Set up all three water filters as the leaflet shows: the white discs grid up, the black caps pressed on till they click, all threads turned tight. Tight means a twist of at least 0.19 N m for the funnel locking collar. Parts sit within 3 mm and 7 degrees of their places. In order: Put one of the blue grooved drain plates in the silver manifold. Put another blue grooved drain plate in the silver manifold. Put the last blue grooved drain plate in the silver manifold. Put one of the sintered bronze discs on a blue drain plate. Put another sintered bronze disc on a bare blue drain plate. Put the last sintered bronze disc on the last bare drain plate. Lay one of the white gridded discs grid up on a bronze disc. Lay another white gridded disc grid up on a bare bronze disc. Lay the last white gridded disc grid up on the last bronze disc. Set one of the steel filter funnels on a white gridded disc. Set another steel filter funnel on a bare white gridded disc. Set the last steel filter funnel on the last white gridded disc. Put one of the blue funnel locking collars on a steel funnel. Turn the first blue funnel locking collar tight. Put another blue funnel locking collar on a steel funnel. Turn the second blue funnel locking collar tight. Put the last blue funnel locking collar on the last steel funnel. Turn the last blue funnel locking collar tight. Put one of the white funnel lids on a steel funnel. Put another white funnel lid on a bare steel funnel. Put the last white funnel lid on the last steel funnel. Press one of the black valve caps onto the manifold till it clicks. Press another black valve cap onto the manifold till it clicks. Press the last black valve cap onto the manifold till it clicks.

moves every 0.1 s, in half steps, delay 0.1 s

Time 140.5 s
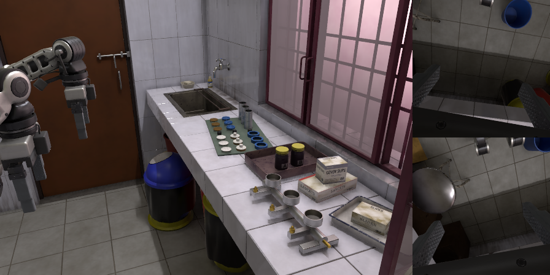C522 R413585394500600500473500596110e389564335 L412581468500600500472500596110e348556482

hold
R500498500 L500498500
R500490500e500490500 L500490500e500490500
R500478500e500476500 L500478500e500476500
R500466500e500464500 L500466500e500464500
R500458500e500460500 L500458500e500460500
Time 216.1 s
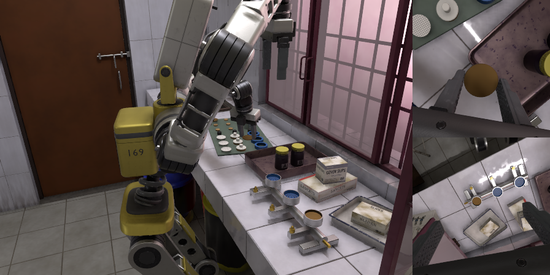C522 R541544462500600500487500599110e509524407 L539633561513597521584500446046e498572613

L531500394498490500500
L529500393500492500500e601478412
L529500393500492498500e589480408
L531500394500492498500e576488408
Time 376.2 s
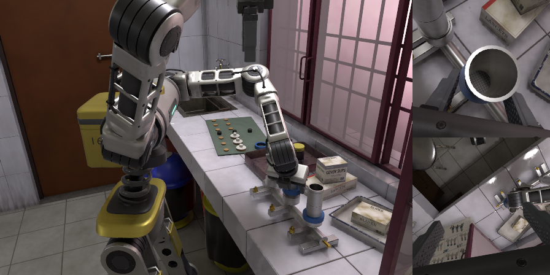C522 R521526426500600500506500600110e480506378 L563643480528582549587500450058e537564515

hold
L500502500
hold
hold
L500502500500532500504
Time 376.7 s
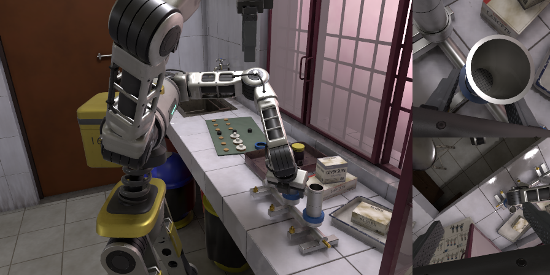C522 R521526426500600500506500600110e480506378 L562644480529582549586500448058e537565515

L500502500500566500500
L502502500500590502500
L502502500500602502500e496454564
L502502500500610502500
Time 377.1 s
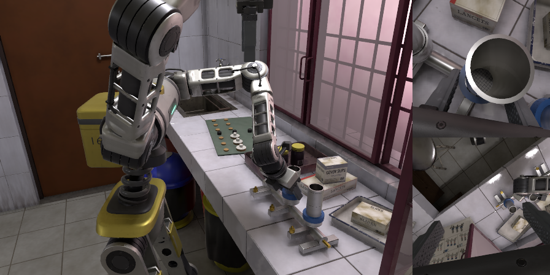C522 R521526426500600500506500600110e480506378 L562644480551582524543500410058e536557525

L500502500500608502500e488482596
L500502498500596502500e484512609
L500502498500574500510e480534601
L500502500500516500503
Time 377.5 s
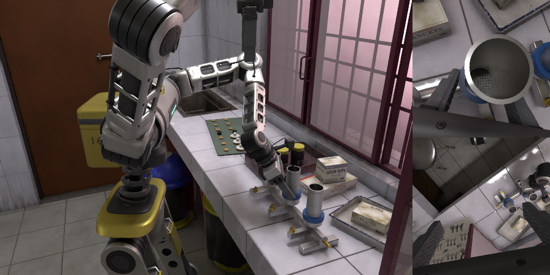C522 R521526426500600500506500600110e480506378 L562645480555582486476500403063e533558547

L500502502502454500504
L502500498502414500500
L500500500500396500500e520542411
L498500502500390500500
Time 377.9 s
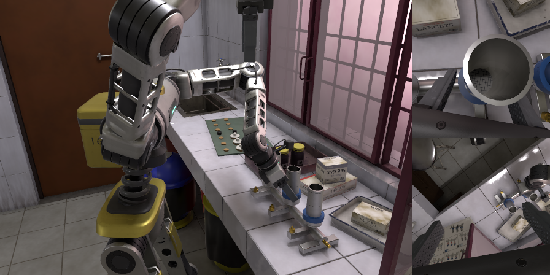C522 R521526425500600500506500600110e480506378 L563645480555582515526500404067e536566535

L498500500500392500500
L498500498500404500500e501532431
L498500500500426500491
L500500500500486500500
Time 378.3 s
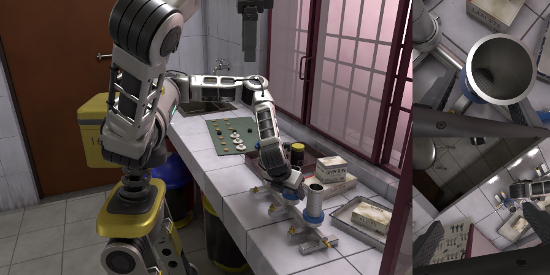C522 R521526425500600500506500600110e480506378 L562645480532583546582500443065e537573521

L502500500500548500487
L500500502500588500500
L502500502500602500500
L502500502500608500493e490458587
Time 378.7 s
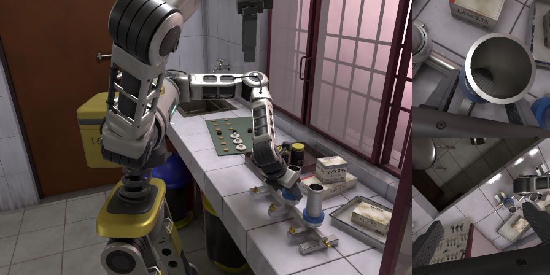C522 R521526425500600500506500600110e480506378 L562645480551583524543500410059e537568531

L502500502500608500500
L502500500500596500500e479464581
L500500500500574500510
L502500500500516500500
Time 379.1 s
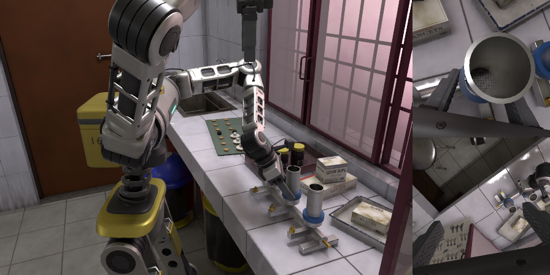C522 R521526426500600500505500600110e480506377 L562645480555583486476500403069e533561548

L502500500500454500500e513516461
L500500498500414500500
L500500500500396500500e520536411
L500500502500390500500
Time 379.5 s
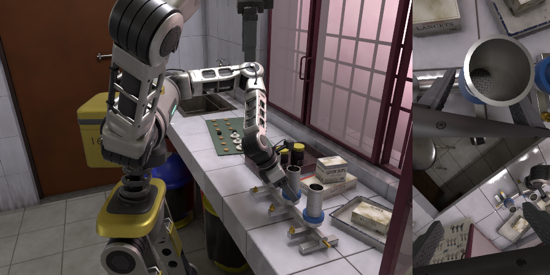C522 R521526425500600500506500600110e480506378 L563645480554583515527500404069e536566536

L498500500502394500500
L498500498502404500500
L498500498500426500489
L500500500500486500500e500496488
